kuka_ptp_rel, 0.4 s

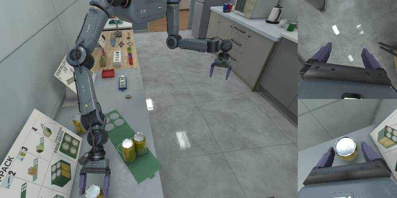R joints 14 51 -35 47 0 -22 -93, 487 -733 97, 51 -55 -66, -74 -67 0, 84. L joints 5 -6 9 98 15 -98 83, 466 266 170, 9 -14 -99, -96 -29 -5, 94. Torso joints 649. Base. Camera 843 -756 784, -57 53 -63, 70 72 -2

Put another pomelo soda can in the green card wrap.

R: PTP_REL {A1 2.27, A2 -2.26, A3 -0.99, A4 -4.76, A5 0.65, A6 2.23, A7 -1.25}
